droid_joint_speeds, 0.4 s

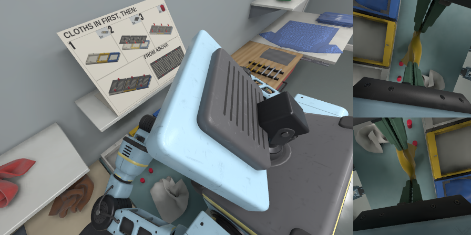R joints 109 29 -83 109 91 -83 -10, 445 -44 157, 0 22 -97, 100 0 -1, 4. L joints 93 25 -64 110 81 -100 -12, 443 52 158, 0 -21 -98, -100 0 0, 2. Torso joints 434. Base. Camera 97 259 821, 50 -42 -76, -72 -69 -9

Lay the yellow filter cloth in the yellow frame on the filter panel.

[-0.02, -0.01, -0.02, -0.04, -0.06, 0.03, -0.05, 0.98, -0.02, 0.01, -0.02, -0.04, -0.07, 0.04, -0.06, 0.96, 0.000, 0.000, 0.000, 0.000]
